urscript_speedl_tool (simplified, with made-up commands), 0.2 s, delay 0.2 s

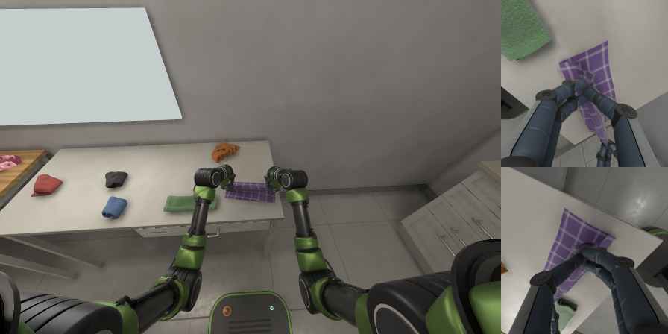R 95 707 488, -13 97 21, 51 25 -82, 0, tips 0 -9 146, 12 5 146, -12 5 146. L -99 707 499, 12 97 22, 46 -25 85, 0, tips 0 7 146, 12 -5 148, -12 1 146. Base. Head -3 49. Camera 1600, 0 75 66, 100 0 0

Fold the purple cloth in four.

right: speedl(in_tool([-0.032, 0.055, -0.019, -0.07, 0.04, -0.01]), a=5)
right: rq_move(255)
right: set_thumb([0.000, 0.000, 0.000])
right: set_index([0.000, 0.000, 0.000])
right: set_middle([0.000, 0.000, 0.000])
left: speedl(in_tool([-0.031, -0.055, -0.015, 0.09, -0.01, -0.01]), a=5)
left: rq_move(255)
left: set_thumb([0.000, 0.000, 0.000])
left: set_index([0.000, 0.000, 0.000])
left: set_middle([0.000, 0.000, 0.000])
set_base([0.000, 0.000, 0.00])
set_head([0.00, 0.00])
